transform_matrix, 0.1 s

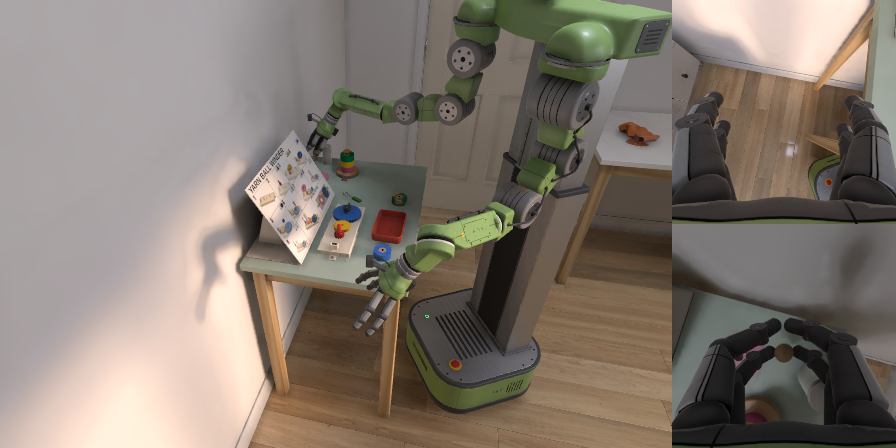R 502 -637 88, 52 -12 -84, -22 -97 0, 2, tips 18 -10 144, 18 8 143, -18 17 146, -18 -18 146. L 578 287 124, 56 -20 -80, -34 -94 0, 126, tips 18 74 147, 18 -74 147, -18 -74 147, -18 74 147. Base. Camera 811 953 902, -20 -78 -60, -96 27 -3
right matrix: 0.823 -0.224 0.522 0.502 -0.186 -0.975 -0.124 -0.637 0.537 0.004 -0.844 0.088; gripper: 0.002; thumb: 0.018 -0.010 0.144; index: 0.018 0.008 0.143; middle: -0.018 0.017 0.146; ring: -0.018 -0.018 0.146
left matrix: 0.753 -0.345 0.560 0.578 -0.277 -0.939 -0.204 0.287 0.597 -0.001 -0.803 0.124; gripper: 0.126; thumb: 0.018 0.074 0.147; index: 0.018 -0.074 0.147; middle: -0.018 -0.074 0.147; ring: -0.018 0.074 0.147
base: 0.000 0.000 0.000

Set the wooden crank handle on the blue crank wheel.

right matrix: 0.844 -0.016 0.536 0.494 -0.011 -1.000 -0.012 -0.579 0.536 0.004 -0.844 0.105; gripper: 0.000; thumb: 0.019 -0.006 0.142; index: 0.018 0.001 0.141; middle: -0.018 0.001 0.140; ring: -0.018 -0.001 0.139
left matrix: 0.753 -0.345 0.560 0.578 -0.277 -0.939 -0.205 0.287 0.597 -0.001 -0.802 0.124; middle: -0.018 -0.073 0.147
